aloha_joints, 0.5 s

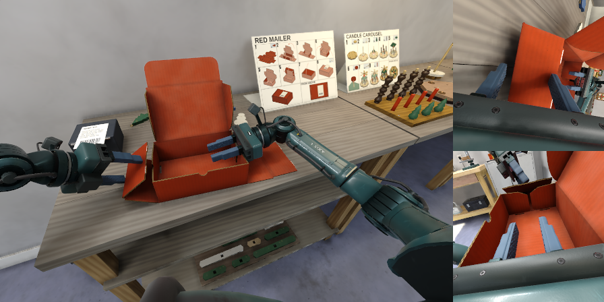R joints 41 37 -37 81 -54 71 -78, 508 -102 68, -2 99 -17, 100 2 2, 35. L joints 99 57 -111 113 -89 25 -117, 505 119 63, 43 -64 -63, -2 -71 71, 69. Torso joints 271. Base. Camera 109 -23 409, 74 -21 -64, -28 -96 0
[1.730, 0.996, -1.938, 1.971, -1.545, 0.436, -2.034, 0.63, 0.724, 0.647, -0.642, 1.411, -0.935, 1.235, -1.356, 0.32, 0.271, 0.000, 0.000, 0.000]

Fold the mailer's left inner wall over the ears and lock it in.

[1.813, 0.869, -1.972, 1.975, -1.703, 0.525, -1.806, 0.49, 0.700, 0.628, -0.639, 1.381, -0.917, 1.251, -1.388, 0.32, 0.270, 0.000, 0.000, 0.001]
